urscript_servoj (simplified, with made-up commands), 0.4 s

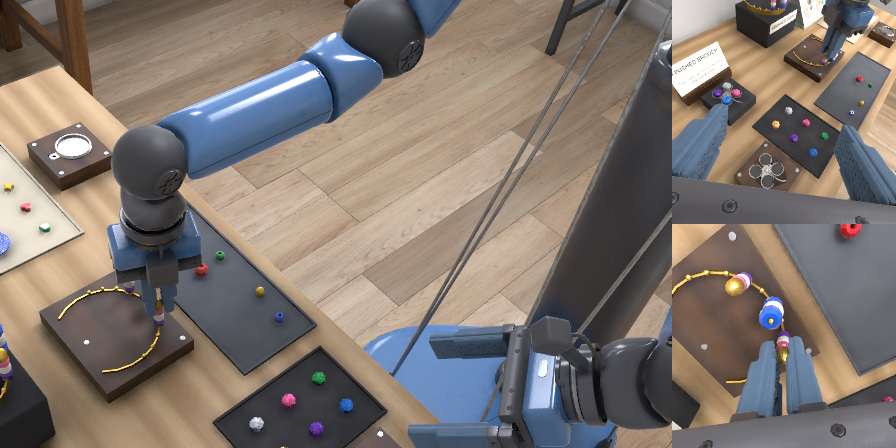R joints -9 37 53 0 -89 -71, 636 -130 74, 0 0 -100, -98 18 0, 11. L joints 22 -6 120 53 -87 121, 492 190 222, 57 -63 -53, -74 -67 0, 94. Torso joints 747. Base. Camera 858 444 861, -44 -54 -72, -84 53 12
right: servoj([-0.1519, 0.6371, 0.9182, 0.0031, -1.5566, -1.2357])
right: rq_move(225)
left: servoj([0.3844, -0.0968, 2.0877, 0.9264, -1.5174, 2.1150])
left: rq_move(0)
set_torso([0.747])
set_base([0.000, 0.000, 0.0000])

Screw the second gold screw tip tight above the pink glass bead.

right: servoj([-0.1519, 0.6353, 0.9202, 0.0029, -1.5542, -0.3418])
right: rq_move(235)
set_base([0.000, 0.000, -0.0001])
